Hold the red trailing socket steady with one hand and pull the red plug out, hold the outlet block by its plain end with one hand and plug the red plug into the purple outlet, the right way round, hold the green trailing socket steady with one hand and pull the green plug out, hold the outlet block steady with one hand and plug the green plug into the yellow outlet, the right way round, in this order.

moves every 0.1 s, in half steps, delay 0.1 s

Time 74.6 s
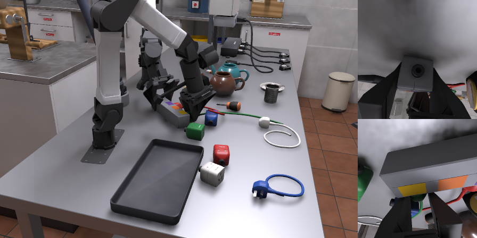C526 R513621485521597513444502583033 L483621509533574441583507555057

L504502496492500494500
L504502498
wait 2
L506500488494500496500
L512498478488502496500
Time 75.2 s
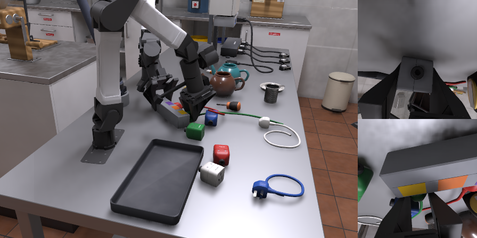C526 R513621485521597512444502583033 L484621509534572439584506555057

L512498474
hold
hold
L504500496496500498460
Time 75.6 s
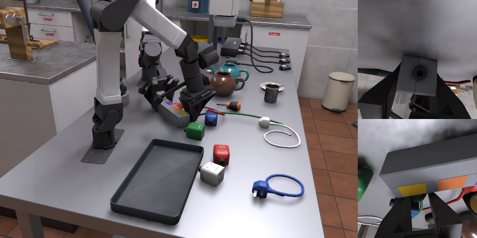C526 R513621485521597512444502583033 L485620506534569436584508553057

L504500496496500498460
L506502498498498500460
L506502498500498500490
L504500498500498500490
L504500498500496500490
R500490506504494500500 L504502496500494500500
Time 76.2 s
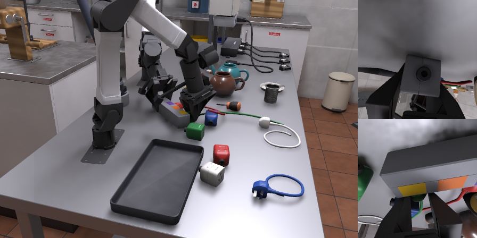C526 R513621485522597512444502583033 L485620506534568435585508553044

R502490508504490500500 L504502494500490498500
R502490508504486500500 L500504496504486500500
R492492500502488504500 L494534530520488504500
R474498492498492510500 L487574578542490509500
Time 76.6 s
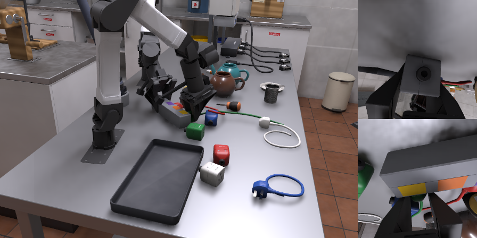C526 R513621485521597513440502580033 L484620505537568437582509557044

R432502463484496530500 L506610658574480503500
R379502428467498552500 L533640746606462495500
R320486386449498577500 L572636813626442476500
R252464343433498607500 L617622874643420452500
